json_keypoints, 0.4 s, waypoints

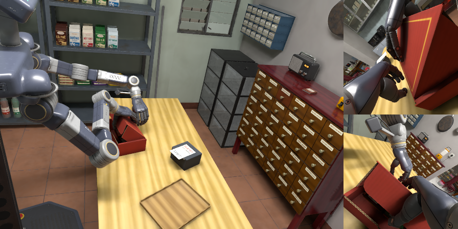R 494 9 933, 12 2 -99, 98 14 13, 96, tips 16 -9 122, 21 102 125, 4 107 125, -12 107 122, -28 104 102. L 600 53 892, 5 -19 -98, 10 98 -18, 23, tips 15 -28 124, 21 -66 126, 4 -65 125, -13 -65 122, -27 -68 109. Base. Camera 23 -1070 1727, 50 70 -51, 85 -50 15
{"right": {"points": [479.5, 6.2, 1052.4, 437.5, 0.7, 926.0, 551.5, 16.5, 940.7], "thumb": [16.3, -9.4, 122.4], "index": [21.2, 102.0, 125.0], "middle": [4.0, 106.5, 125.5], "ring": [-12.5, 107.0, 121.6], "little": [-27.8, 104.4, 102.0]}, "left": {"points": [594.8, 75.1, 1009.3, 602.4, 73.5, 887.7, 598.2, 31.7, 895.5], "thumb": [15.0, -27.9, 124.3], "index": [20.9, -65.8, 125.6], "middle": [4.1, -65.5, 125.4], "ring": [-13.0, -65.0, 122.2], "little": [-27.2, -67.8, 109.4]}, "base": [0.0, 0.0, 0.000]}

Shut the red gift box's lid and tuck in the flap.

{"right": {"points": [479.2, 7.3, 1050.1, 440.4, 1.9, 925.0, 544.3, 16.4, 936.6], "thumb": [15.2, -8.4, 123.5], "index": [20.8, 91.2, 128.0], "middle": [4.0, 106.7, 125.4], "ring": [-12.7, 107.0, 121.8], "little": [-28.1, 104.3, 102.4]}, "left": {"points": [578.6, 117.8, 1066.7, 585.6, 94.9, 948.6, 585.8, 72.8, 955.2], "thumb": [15.0, -35.1, 124.1], "index": [20.9, -58.0, 125.3], "middle": [4.1, -58.2, 125.1], "ring": [-12.0, -56.9, 121.2], "little": [-27.3, -59.5, 109.4]}, "base": [0.0, 0.3, 0.000]}
